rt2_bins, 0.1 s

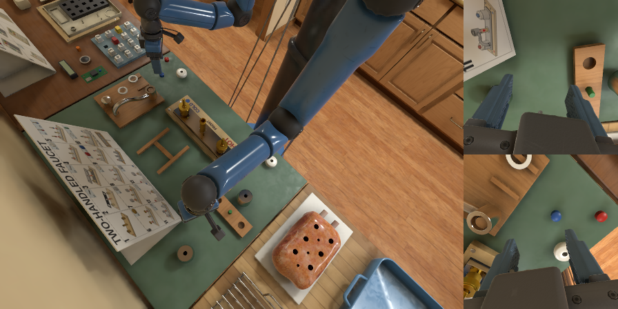R 387 -235 981, 0 1 -100, -42 -91 -1, 62. L 492 328 975, 0 0 -100, -100 7 0, 70. Base. Camera 555 446 1702, -30 -30 -91, -87 47 13

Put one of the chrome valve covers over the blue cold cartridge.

0 129 127 128 128 129 131 86 141 141 129 128 129 156 64 128 128 128
